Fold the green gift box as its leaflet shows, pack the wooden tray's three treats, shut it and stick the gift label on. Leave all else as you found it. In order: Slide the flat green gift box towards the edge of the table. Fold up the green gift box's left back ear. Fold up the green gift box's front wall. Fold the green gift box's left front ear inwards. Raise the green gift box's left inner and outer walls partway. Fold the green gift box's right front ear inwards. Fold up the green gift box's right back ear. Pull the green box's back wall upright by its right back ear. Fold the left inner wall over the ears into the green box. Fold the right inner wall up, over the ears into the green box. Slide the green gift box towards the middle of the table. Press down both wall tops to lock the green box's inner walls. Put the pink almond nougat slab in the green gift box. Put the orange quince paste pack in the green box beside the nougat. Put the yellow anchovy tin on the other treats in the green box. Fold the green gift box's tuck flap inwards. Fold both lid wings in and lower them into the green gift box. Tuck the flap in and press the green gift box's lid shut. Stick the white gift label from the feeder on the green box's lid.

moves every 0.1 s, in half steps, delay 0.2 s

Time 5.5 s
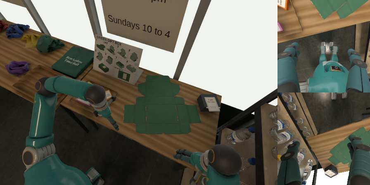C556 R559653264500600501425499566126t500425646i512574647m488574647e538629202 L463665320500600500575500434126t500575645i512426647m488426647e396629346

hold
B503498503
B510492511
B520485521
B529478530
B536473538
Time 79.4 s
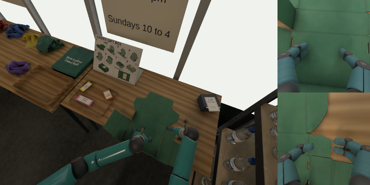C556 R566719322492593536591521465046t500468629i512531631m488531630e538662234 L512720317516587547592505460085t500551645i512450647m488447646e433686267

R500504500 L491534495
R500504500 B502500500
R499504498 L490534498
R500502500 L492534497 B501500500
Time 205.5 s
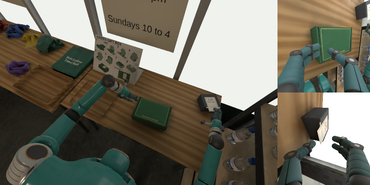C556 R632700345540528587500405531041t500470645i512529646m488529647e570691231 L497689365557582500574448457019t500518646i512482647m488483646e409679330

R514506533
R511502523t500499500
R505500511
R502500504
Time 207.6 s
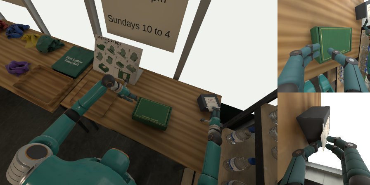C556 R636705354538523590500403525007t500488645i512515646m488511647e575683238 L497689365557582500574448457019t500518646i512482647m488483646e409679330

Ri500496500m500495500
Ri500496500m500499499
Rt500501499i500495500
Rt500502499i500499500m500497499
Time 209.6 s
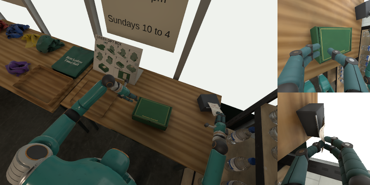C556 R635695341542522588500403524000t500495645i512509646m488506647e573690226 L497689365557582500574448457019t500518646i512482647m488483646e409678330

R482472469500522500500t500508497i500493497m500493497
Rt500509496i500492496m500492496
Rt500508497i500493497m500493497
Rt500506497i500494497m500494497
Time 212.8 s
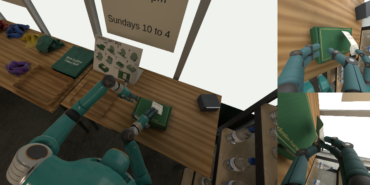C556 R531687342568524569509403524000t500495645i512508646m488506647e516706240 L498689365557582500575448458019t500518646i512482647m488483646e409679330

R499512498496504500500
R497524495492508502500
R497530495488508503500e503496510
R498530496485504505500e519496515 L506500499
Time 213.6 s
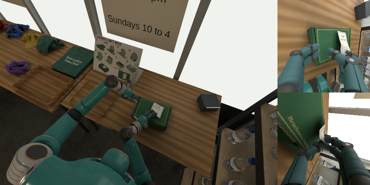C556 R530695341570537562515409538000t500495645i512508646m488506647e516705243 L504689364557582500575448458019t500518646i512482647m488482646e412678331

R500508500482498509500e506490522 L591506487496500502500
L582506486496500502500
R500500500498500501500 L572506487497500504500
L562510490495500504500
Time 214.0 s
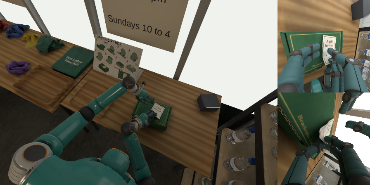C556 R530699341566552554521418553000t500495645i512508646m488506647e515703248 L525690361554584497576449460019t500518646i512482647m488482646e431673332

L548510494
L535510494496498502500
L519510497496498502500
L508510498
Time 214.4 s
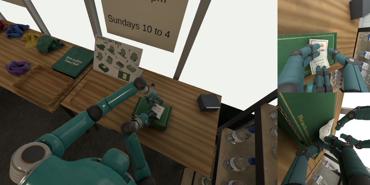C556 R530699341566552554521418554000t500495645i512508646m488506647e515703248 L537693358552585494578450461019t500518646i512482647m488482646e443668330

L502514499
L500520500
L498522501
L500524500
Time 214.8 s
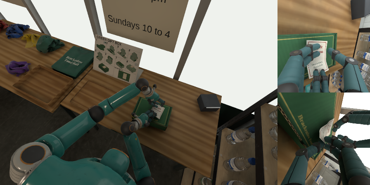C556 R530699341566552554521418554000t500495645i512508646m488506647e515703248 L539695358551586493578450462019t500518646i512482647m488482646e446668329

L500524500
L500524500
L500516500
hold
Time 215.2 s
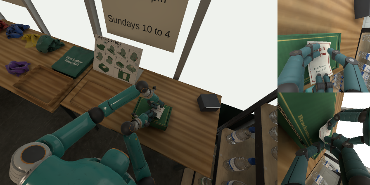C556 R530699341566552554521418554000t500495645i512508646m488506647e515703248 L539700358551586493578450462018t500518646i512482647m488484646e445670328

Lm500496502
hold
Lm500495503
Lm500494503
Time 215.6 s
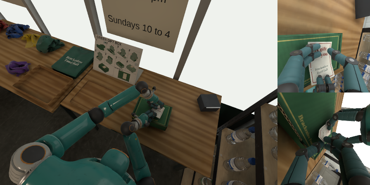C556 R530699341566552554521418554000t500494645i512507645m488507647e515702248 L539701358551586494578450462016t500518646i512483646m488486645e445670328

Lm500493503
L502510499m500492503
L502514499
Lm500491504
Lm500490504
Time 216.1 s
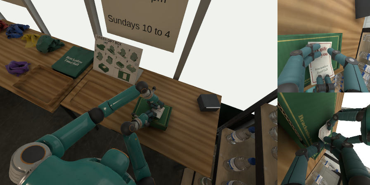C556 R530699341566552554521418554000t500494645i512507645m488507647e515703248 L539701358551586493578450462016t500518646i512483647m488486645e445670328

Lm500489504
Lm500488504
Lm500487504
Lm500486505
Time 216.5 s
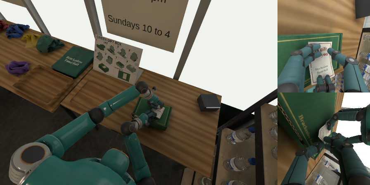C556 R530699341566552554521418554000t500494645i512507645m488507647e515703248 L539701358551586494578450462016t500518646i512484646m488487645e445670328

Rt500505498i500496499m500494498 Li500498501m500485505
Rt500502499i500499499m500498499
Rt500499500i500501500m500501500 Li500499500m500484505
Rt500498500i500502500m500502500 Lm500484505
Rt500497500i500504500m500504500 Li500499500m500483505
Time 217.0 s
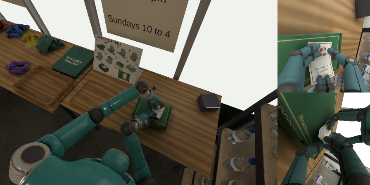C556 R530699341566552554521418554000t500494645i512508645m488507647e515703248 L539701358551586493578450462017t500518646i512483647m488486646e445670328

Rt500496500i500505500m500505500 Lm500482505
Rt500490500i500507501m500508500 Li500501500
Rt500489500i500504501m500506500 Lm500481505
Rt500491500i500503501
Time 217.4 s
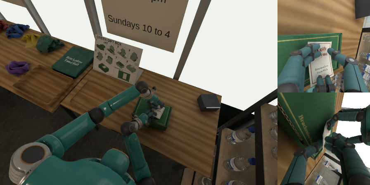C556 R530699341566552554521418554004t500490646i512512645m488511647e515703248 L539701358551586493578450462017t500518646i512482647m488486646e445670328

R502500499t500494499 Lm500480505
R501500497t500497499
R498498492t500499499 Lm500479504
R495496485t500501499 Li500499500m500479504
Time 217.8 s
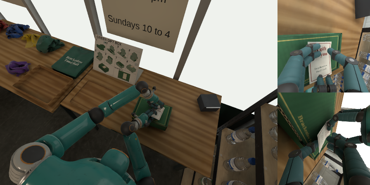C556 R530699341566552554521418554019t500479646i512515646m488516647e515703248 L539701358551586493578450462017t500518646i512483647m488485646e445670328

R492496479t500502499 Lm500478504
R490498476t500503499 L499516503501500502500m500478505
R490498476t500503499 Lm500477505
R491498478t500503500
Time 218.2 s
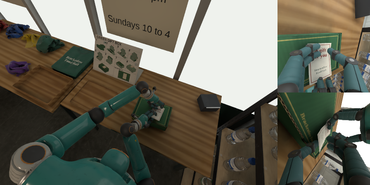C556 R529698339566552554521418553019t500479645i512515646m488516647e514703247 L539701358551586493578450462017t500518646i512483647m488485646e445670328

R492498479t500503500
R492500479t500503500 Lm500476505
hold
Rt500501500 Lm500476505
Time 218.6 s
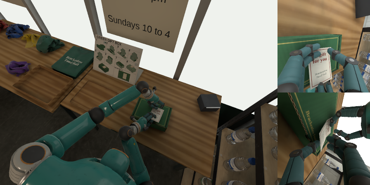C556 R528698335566552554521418553016t500482646i512515646m488516647e514704244 L539701358551586493578451462017t500518646i512482647m488485646e446670328

L497516504500500500500m500475505
Rt500499500
Lm500475505
hold
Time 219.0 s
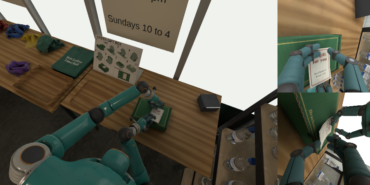C556 R527698334566552554521418554015t500484645i512515646m488516647e513705243 L539700358551586493578450462018t500518646i512482647m488484646e446670328

L497518504m500475505
Lm500474505
hold
hold
R501500502505494502500
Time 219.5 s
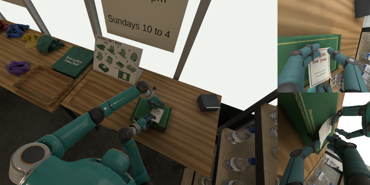C556 R527698334566552554521418554016t500483645i512515646m488516647e513705243 L539700358551586493578450462018t500518646i512482647m488484646e446670328

R503500501511488504500
R504502500512484505500 Lm500473505
R504502500512484507500
R504502500512484505500
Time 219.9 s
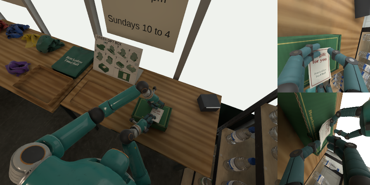C556 R527698334562550560519416551016t500483645i512515646m488516647e515706241 L539700358551586493578450462018t500518646i512482647m488484646e446670328

R504500503512484505500 Lm500473505
R504502505510482506500
R507502505510482506500
R510502506510484506500 Lm500472505
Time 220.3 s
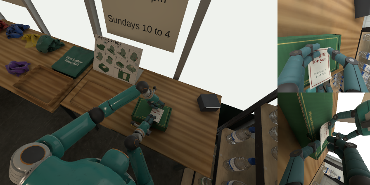C556 R527698334552547571517413545016t500483645i512515646m488516647e520708234 L539700358551586493578450462018t500518646i512482647m488483646e446670328

R508502507510484506500
hold
R504502503
hold
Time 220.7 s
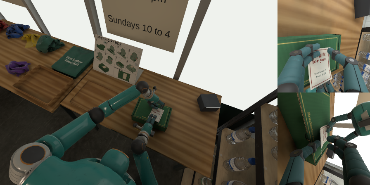C556 R529698335541544580516410541016t500483645i512515646m488516647e526710228 L540700358551585493578450462018t500518646i512482647m488483647e446670328

hold
R504502509
R505502515e512496510
R504502513e511498508
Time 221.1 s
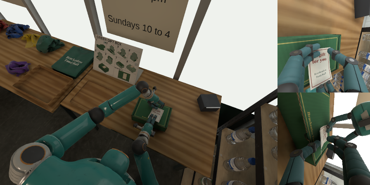C556 R529698335540544580516410541016t500483645i512515646m488516647e527710228 L540700358551585493578450462018t500518646i512482647m488483647e446670328

hold
R501502502500500500500 Lm500472504
hold
Rt500502500i500498500m500496499
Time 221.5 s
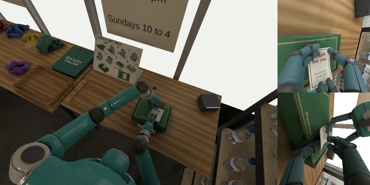C556 R530698337540544580516410541016t500483645i512515646m488516647e528709229 L540700358551585493578450462018t500518646i512482647m488483647e446670328

Rt500505500i500495500m500494499
Rm500494500
Rt500505500i500495500m500495500
Rt500505500i500495500m500495500
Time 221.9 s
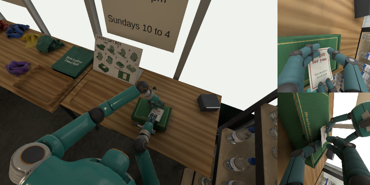C556 R530698337540544580516410541009t500486645i512513647m488512646e528709229 L540700358551585493578450462018t500518646i512482647m488483647e446670328

Rt500505500i500495500m500495500
Rt500505500i500495500m500495500
Rt500502499i500499499m500499499
Rt500505497i500496498m500496498 Lm500471504
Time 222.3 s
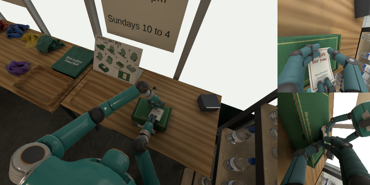C556 R530698337540544580516410541000t500491646i512508647m488507647e528709229 L540700358551585493578450462018t500518646i512482647m488483647e446670328

Rt500509495i500493496m500493496
Rt500510495i500493497m500492497
hold
hold
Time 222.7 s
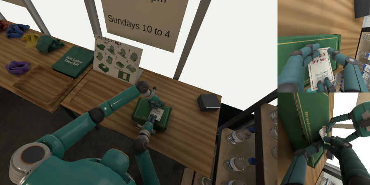C556 R530698337540544580516410541000t500492645i512506646m488506646e528709229 L540700358551585493578450462018t500518646i512482647m488483647e446670328

L496510500
L495500498
L494492496501498502500
R501498502 L492488497m500477502
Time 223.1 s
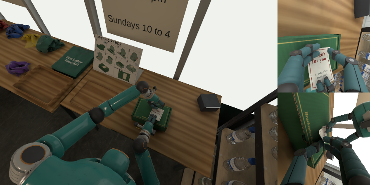C556 R530698337540544580516410541000t500493645i512506646m488506646e528709229 L540699357551585493578450462020t500518646i512482647m488480648e446670328

R503490505504500498500 L482488504m500483501
R504482509505500497500 L470488512m500491500
R503476512508500498500 L464486518m500501500e469498515
R503476512508500498500 L464484518m500515499
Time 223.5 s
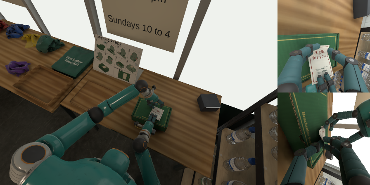C556 R530696338541542581515409539000t500493645i512506646m488505646e528709230 L537696358551586494579451463030t500518646i512482647m488460650e444670329

R503478510507500496500 L464484518m500521497
R504480507507500496500 L467486514m500518497
R504482507508500498500 L479492508m500511498
R504486507508500498500 L493500504m500505499
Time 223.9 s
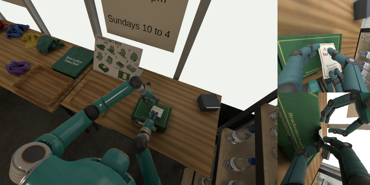C556 R531691340541536583513407534000t500493645i512506646m488505646e529708232 L529692361551586494579451463022t500518646i512482647m488475648e438669331

R503488505507500496500
R501492502507500496500
R500496500
R500500500
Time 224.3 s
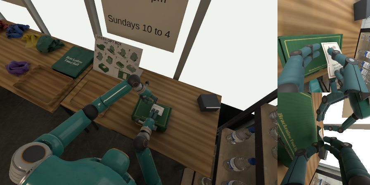C556 R531687342542530585511405528000t500493645i512506646m488505646e530708233 L527692362551586494578451462019t500518646i512482647m488482647e437669332

hold
hold
hold
hold
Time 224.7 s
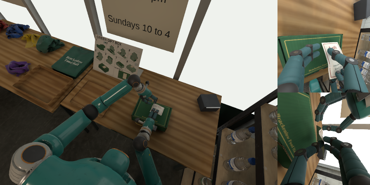C556 R531686342542529586510404527000t500493645i512506646m488505646e530708232 L528692362551586494579451462019t500518646i512482647m488482647e437669332

R499502498
R499504498
hold
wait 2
R496506506501492502500
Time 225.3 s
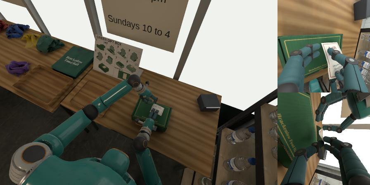C556 R531687341542529586510404527000t500493645i512506646m488505646e530708232 L528692362551586494579451462019t500518646i512482647m488482647e437669332

R495512512502484504500
R497516508502486504500
R499520503499494503500
R497522499496498502500
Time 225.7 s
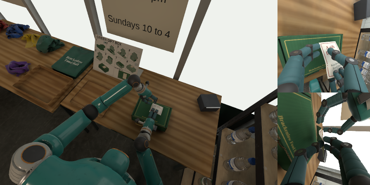C556 R530688343537529588510404527000t500493645i512506646m488505646e532708231 L527692362551586494579451462019t500518646i512482647m488482647e437669332

R496520497495500503500
R497520495491500504500 L500500500
R498520492487500504500
R498518492483500506500e505496511
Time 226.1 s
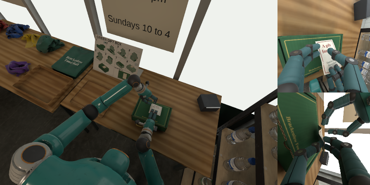C556 R530692343534531589511405529000t500493645i512506646m488505646e533708229 L527692362551586494579451462019t500518646i512482647m488482647e437669332

R497518495481500507500
R498516496479500508500
R498514496481500507500
R498508496488500503500
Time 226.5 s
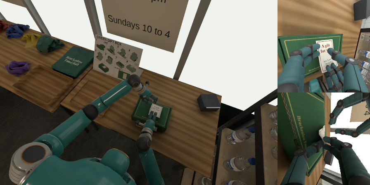C556 R530696341532543584515410540000t500493645i512506646m488505646e533708231 L528691362551586494579451462019t500518646i512482647m488482647e437669332

hold
hold
hold
hold
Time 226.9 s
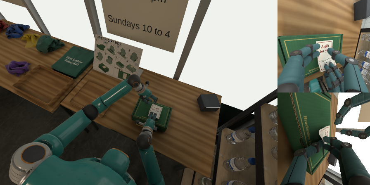C556 R529699341531551580518414548000t500493645i512506646m488505646e532707234 L528692362551586494579451462019t500518646i512482647m488482647e437669332

hold
R501498502
hold
hold
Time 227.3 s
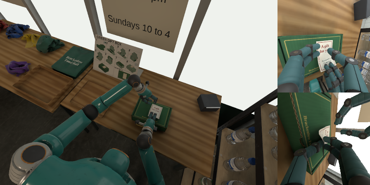C556 R529699341531551580518414548000t500493645i512506646m488505646e532707234 L528692362551586494579451462019t500518646i512482647m488482647e437669332

hold
L532508484
L564516471
L558520472
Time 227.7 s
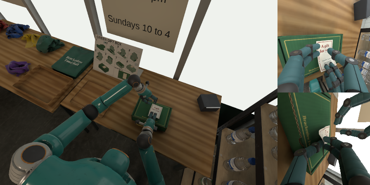C556 R529698341531551580518414548000t500493645i512506646m488505646e532707234 L528692362551586494579451462019t500518646i512482647m488482647e437669332

L531522485
L511524495
L502526499
L500530500
